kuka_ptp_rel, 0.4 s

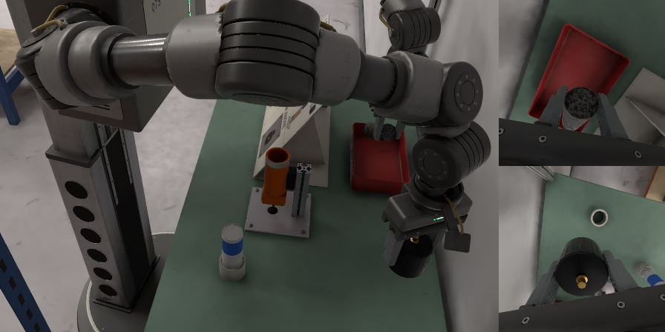R joints 117 18 -138 75 -58 34 -159, 631 -268 1073, 0 0 -100, -81 -58 0, 59. L joints 92 21 -113 80 -68 6 -97, 582 208 916, 0 0 -100, -92 -40 0, 41. Torso joints 799. Base. Camera 514 -793 1704, -19 69 -70, 96 29 2

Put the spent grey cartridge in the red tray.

R: PTP_REL {A1 0.07, A2 0.15, A3 0.05, A4 0.23, A5 0.02, A6 -0.13, A7 0.06}
R: GRIP(49.1)
L: PTP_REL {A1 -5.21, A2 -2.86, A3 -1.61, A4 -6.25, A5 3.85, A6 -1.57, A7 -2.48}
L: GRIP(31.6)
